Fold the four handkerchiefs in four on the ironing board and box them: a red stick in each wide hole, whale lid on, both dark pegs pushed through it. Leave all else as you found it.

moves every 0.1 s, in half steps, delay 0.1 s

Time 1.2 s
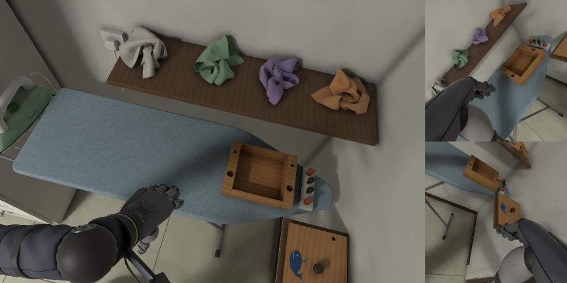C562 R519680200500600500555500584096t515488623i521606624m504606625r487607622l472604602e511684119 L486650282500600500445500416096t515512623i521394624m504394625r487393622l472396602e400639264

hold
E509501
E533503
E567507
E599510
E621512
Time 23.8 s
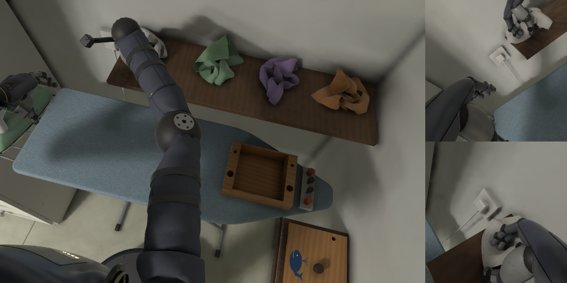C562 R449676415500600500477500597037t515521624i524573625m506572625r490540566l479539559e493627322 L395672369504598517478517404096t515512623i521394624m504394625r487393622l472396602e326665299

hold
R500502500
R502504499
R502506499
R500506500
R500506500
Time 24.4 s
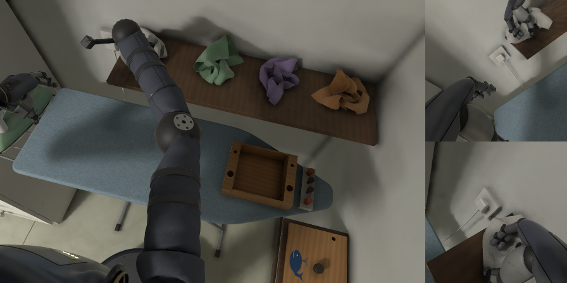C562 R449677416500600500477500597037t515521624i524573625m506572625r490540566l479539559e493628322 L395672369504598517478517404096t515512623i521394624m504394625r487393622l472396602e326665299

R499506498
R499508498
hold
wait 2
R500508500498502501500
R500508500496502500500i500500501
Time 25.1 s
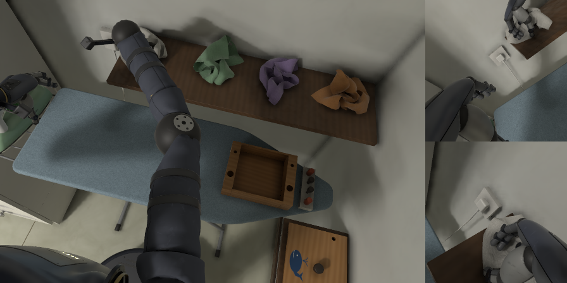C562 R449677415500600500477500597037t515521624i524572625m506572625r490540566l479539559e493628322 L395672369504598517478517404096t515512623i521394624m504394625r487393622l472396602e326665299

R500508500493500498500m500501501
R500508500491500499500
R500510500491500499500
R500510500491500499500
R500510500493500498500
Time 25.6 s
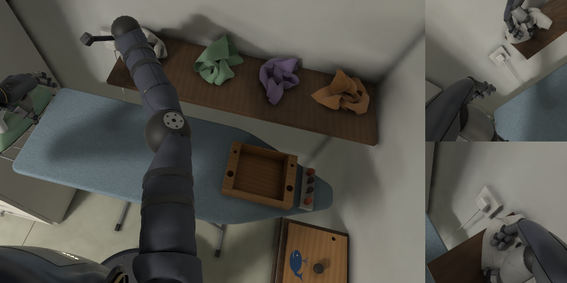C562 R448676416500600495478505597036t515521624i523572626m506572625r490540566l479539559e487626322 L395672369504598517478517404096t515512623i521394624m504394625r487393622l472396602e326665299

R502510499495500498500
Ri501501500m500502500
R501510497
hold
hold
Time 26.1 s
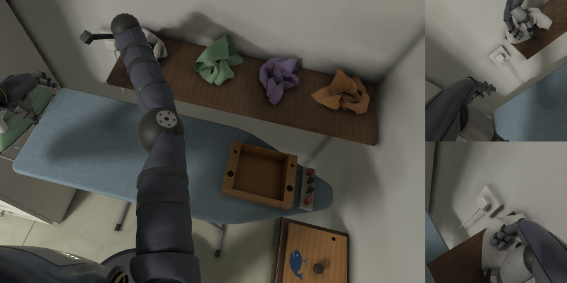C562 R449676416501600494478506597037t515521624i524572625m506573625r490540566l479539559e485625322 L395672369504598517478517404096t515512623i521394624m504394625r487393622l472396602e326665299

hold
Rt500505500i500495500m500496500
R499508498m500495500
Ri500495500m500495500
Rt500504500i500495500m500495500
Ri500495500m500495500
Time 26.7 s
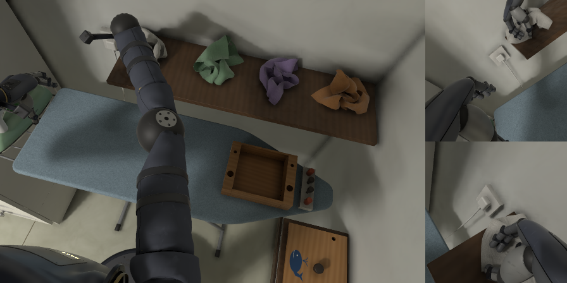C562 R448676416501600494478506597027t515526624i524567625m506568625r490540566l479539559e485625322 L395672369504598517478517404096t515512623i521394624m504394625r487393622l472396602e326665299

Rt500503500i500495500m500495500
R502506499t500504500i500495500m500495500
R502506499t500504500i500496500m500495500
Rt500504500i500496500m500495500
Rt500504500i500496500m500495500
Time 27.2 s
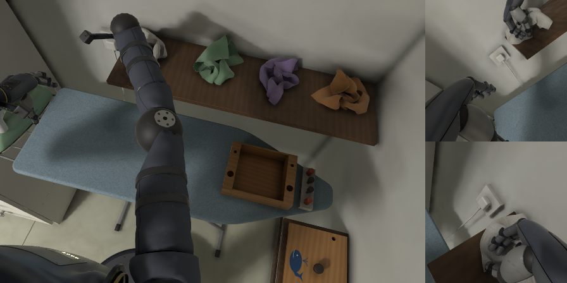C562 R448676416501600493477507597014t515531624i524560625m506560625r490540566l479539559e484625322 L395672369504598517478517404096t515512623i521394624m504394625r487393622l472396602e326665299

R501508497t500504500i500496500m500495500
Rt500504500i500496500m500495500
Rt500504500i500496500m500495500
R504506499t500504500m500495500
Rt500505500i500497501m500495500
